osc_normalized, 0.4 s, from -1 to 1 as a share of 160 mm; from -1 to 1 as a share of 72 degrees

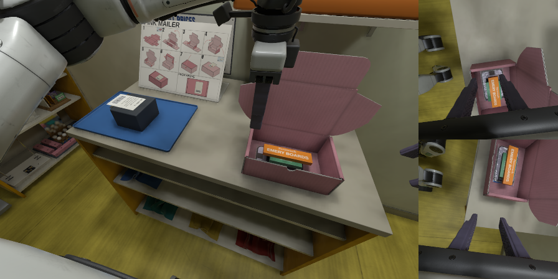R 420 -283 973, 23 17 -96, 97 -1 23, 50. L 488 3 977, 8 -6 -100, 100 0 8, 50. Base. Head 16 45. Camera 149 23 1218, 68 20 -71, 28 -96 0

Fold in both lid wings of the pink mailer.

[0.506, 0.188, 0.245, -0.014, 0.030, -0.009, 0.22, 0.374, 0.174, 0.273, -0.059, -0.077, -0.021, 0.22, 0.000, 0.000, 0.000, 0.000, 0.000]
